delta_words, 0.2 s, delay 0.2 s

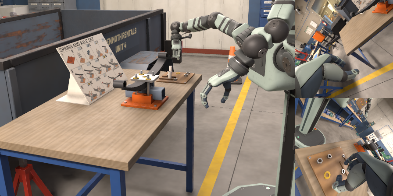R 165 497 2027, 0 100 -2, -9 -2 -100, 22, tips 13 15 90, 13 63 92, 5 36 62, -8 34 55. L 203 389 1021, 0 100 0, 100 0 -10, 40, tips 37 -22 103, 17 -75 105, 6 -75 107, -11 -74 102. Base. Camera 1388, -1 34 94, 100 3 0

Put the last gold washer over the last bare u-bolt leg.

R left 1 down 55 tipaway 0 open 1t500499501i500500500m500500500r500500499 L right 0 close 1t500500500i500501500m500501500r500499500 B500500500
